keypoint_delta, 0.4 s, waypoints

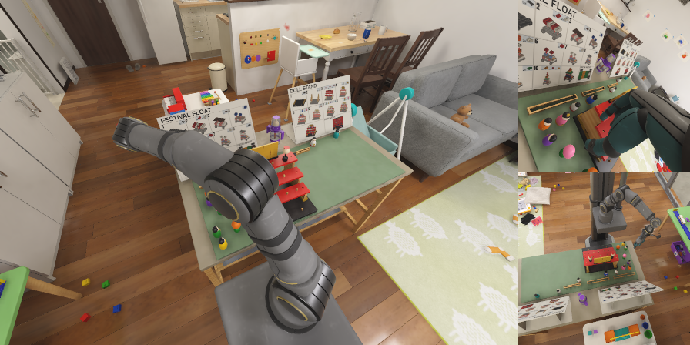R -218 455 438, 0 100 -1, 68 0 73, 23, tips 13 15 104, 13 64 105, 5 37 62. Base. Camera 728, 0 74 67, 100 0 0

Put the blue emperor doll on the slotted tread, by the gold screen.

R595566616527498483523497475t500500500i500500500m500500500
